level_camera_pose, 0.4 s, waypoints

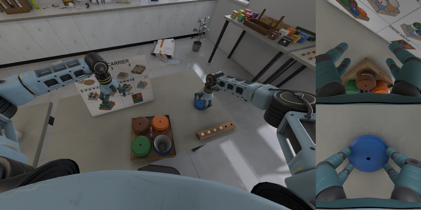R 296 610 423, 0 100 0, 33 0 -94, 66, tips 19 -41 131, 19 41 131, -19 41 131, -19 -40 131. L -236 480 364, 0 100 0, 63 0 77, 79, tips 19 48 131, 19 -47 131, -19 -48 131, -19 48 131. Base. Head 6 56. Camera 632, 0 83 55, 100 0 0
R574653356500600500533500406066t500500500i500500500m500500500r500500500 L441620341500600500563500577079t500500500i500500500m500500500r500500500 B500500500 E500500

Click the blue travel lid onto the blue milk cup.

R570642352500600500531500405051t500507500i500489500m500489500r500511500 Li500499500m500499500
